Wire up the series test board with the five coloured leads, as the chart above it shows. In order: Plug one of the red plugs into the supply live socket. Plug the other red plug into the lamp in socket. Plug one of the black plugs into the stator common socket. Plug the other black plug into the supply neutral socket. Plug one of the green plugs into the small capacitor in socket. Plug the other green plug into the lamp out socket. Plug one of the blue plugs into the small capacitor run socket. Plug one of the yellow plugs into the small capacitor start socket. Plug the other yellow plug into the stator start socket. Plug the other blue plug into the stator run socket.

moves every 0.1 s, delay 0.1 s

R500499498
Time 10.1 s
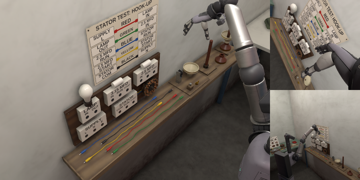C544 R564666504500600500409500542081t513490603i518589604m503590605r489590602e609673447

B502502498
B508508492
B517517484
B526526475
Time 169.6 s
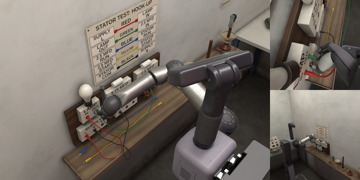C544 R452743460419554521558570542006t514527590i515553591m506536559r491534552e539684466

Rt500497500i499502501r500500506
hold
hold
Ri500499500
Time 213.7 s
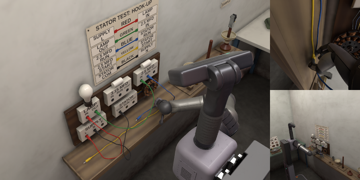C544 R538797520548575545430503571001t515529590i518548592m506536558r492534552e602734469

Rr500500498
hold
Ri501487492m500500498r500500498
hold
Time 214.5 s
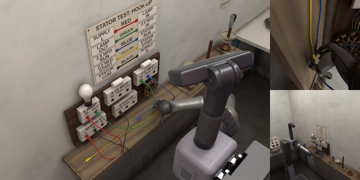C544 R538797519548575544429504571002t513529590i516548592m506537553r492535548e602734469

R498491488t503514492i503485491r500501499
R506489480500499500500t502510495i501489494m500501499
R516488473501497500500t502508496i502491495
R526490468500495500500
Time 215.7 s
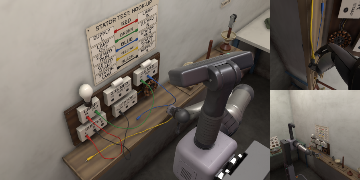C544 R553790499544575549423504564003t514528591i515548592m505538553r492536547e618720466

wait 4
R499500500
hold
hold
hold
R503497503
R508493506501500499500
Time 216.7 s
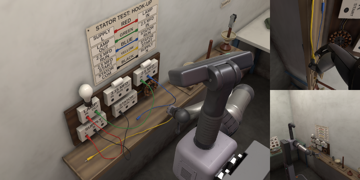C544 R553790499544575549423504564003t514528591i515548592m505538553r492536547e618720466

R519487514503500497500
R528481520505500495500
R536476528506500494500
R538472533506500493500
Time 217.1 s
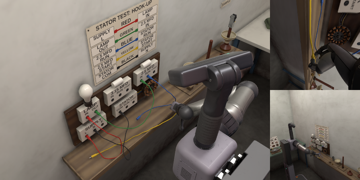C544 R561785506547571553423504564003t514528591i515548592m505538553r492536547e622711465

R532471540506501494500
R523471547506503494500
R513472553506504496500
R506473557505505496500
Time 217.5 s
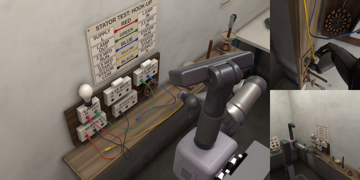C544 R571775521553564556425505566003t514528591i515548592m505538553r492536547e625704463

R502473558504505497500t501511494i502490494
R502473559504505497500t501513493i502488493
R505474558504504498500t501514492i503487492
R511475557504503498500t502516491i503486491
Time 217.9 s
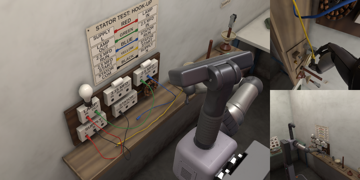C544 R572766541559559555429504570002t514529591i517548592m505538553r492536547e622708465

R518477556t503517490i502484489
R524478554502501499500
R527481549i504483488
R526483543
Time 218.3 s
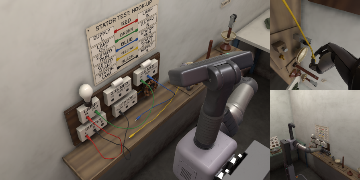C544 R579759560560557555431504572002t513528591i515548593m505538553r492536547e619710468

R520487533
R514491522
R507494511
R503497504t503514492i503487491
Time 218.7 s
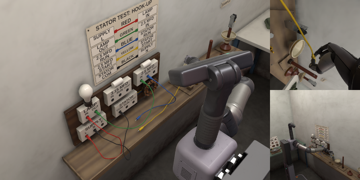C544 R585756570560557556430504572002t513528591i515548593m505538553r492536547e616712469

Rt503509496i502491495m500500499r499501500
hold
hold
hold
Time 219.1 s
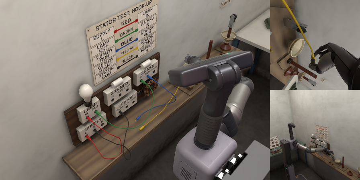C544 R585756570560557556430503572002t514528591i516548593m506538552r491537547e616712469

hold
R499499499e499496502
Re499494502
hold
Re500493502
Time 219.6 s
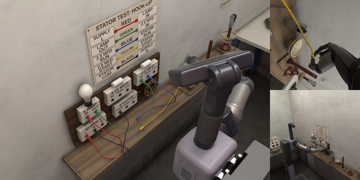C544 R585756570560557556430504572002t514528591i517548593m506538552r491537547e616711469

hold
Re499492502
hold
hold
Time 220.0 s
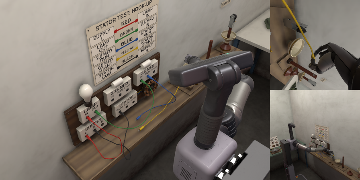C544 R585756570560557556430503572002t514528591i517548593m506538552r491537547e616709470

hold
hold
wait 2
R498498497502498501500
R496496494504495503500
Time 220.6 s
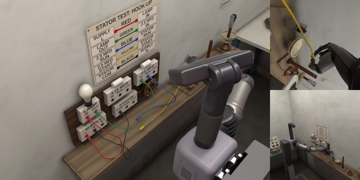C544 R585756570560557556430503572002t514528591i517548593m506538552r491537547e616708470

R492494488509490506500e517496488
R489492483513486509500e523495483
R486490478515480511500e526495479
R484488476516476511500
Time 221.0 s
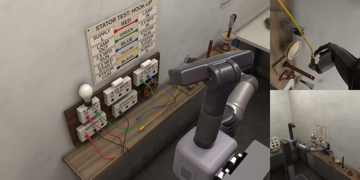C544 R582754567549554568423491563002t514528591i517548593m506538552r491537547e623706465

R483488475514473511500t503511495i501490494m500500501
R483488475513472510500t502512493i501488492
R483489476510470509500t503514492i501487491
R482490476507469507500t503515491i501485490e514587460
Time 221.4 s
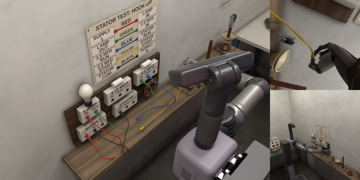C544 R576749560518545587410471534002t514529591i518548593m505538553r491537547e630705458

R480492475505467504500t503517490i501484489e506597462
R472493472503463503500t503518489i503483488e497603467
R450496463501453504500t503514492i503487492e487595480
R427495457500443505500t502512493i502489493
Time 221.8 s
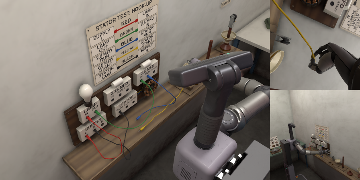C544 R583746557507543590406474520002t515528591i516548593m505538553r491537547e636717448

R418488455500440504500t502514492i502488492
R428481458499446499500t502515491i503487491
R452484465495460491500t502517490i503485490
R464489470492470484500t503518489i502484489
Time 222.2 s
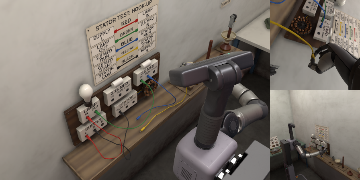C544 R559744543456546577411473465002t515528591i517548592m506538553r491537547e629726453

R464492471491475480500
R460493470490478477500t502514492i502487492
R458495471490482475500t501510495i502492496m500500499
R457496472490485473500
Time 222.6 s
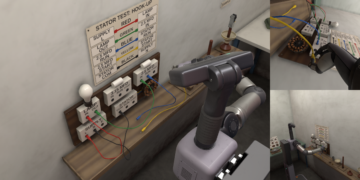C544 R546742533448564557420487441003t515528591i516548592m506538553r491537547e625710463

R458498480491489473500t501509495
R461500489493492475500i500492495e448435527
R469502497495495481500e452452520
R478502500497497488500
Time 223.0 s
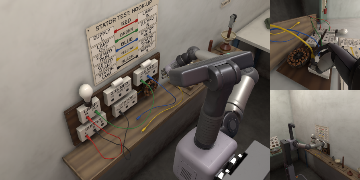C544 R535743526462581544426503433002t515528591i517548593m506538552r491537547e614694470

R488501500499499494500
hold
hold
hold
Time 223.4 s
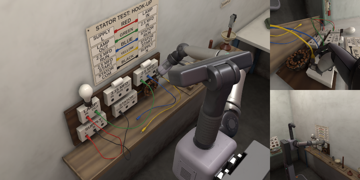C544 R529744527471586541429509431003t515528591i516548592m506538552r491537547e605686473

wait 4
R500499499
R500499498
hold
hold
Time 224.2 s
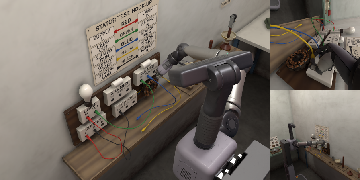C544 R529744526471586542428509431003t515528591i516548592m506538552r491537547e605686473

R500499499
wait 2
R499499500501499501500
R498499501503499503500
R496499504506498505500
R494499506507498507500
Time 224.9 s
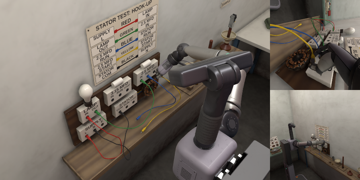C544 R529744527469585542429509430003t515528591i516548592m506538552r491537547e605687473

R494499506
R495499504503499503500
R496499503
hold
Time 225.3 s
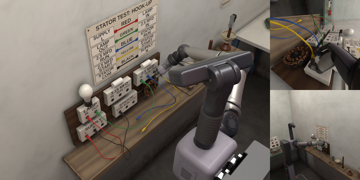C544 R527743529463580547430509429003t515528591i516548592m506538552r491537547e606688473

R498499500
hold
hold
hold
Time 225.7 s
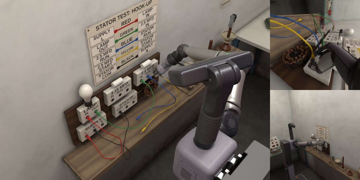C544 R527743530463580547430509429003t515528591i516548592m506538552r491537547e605688474

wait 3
R500499500
R499500500
R498500501
Rt500509495i501492496m500500501
R497499501
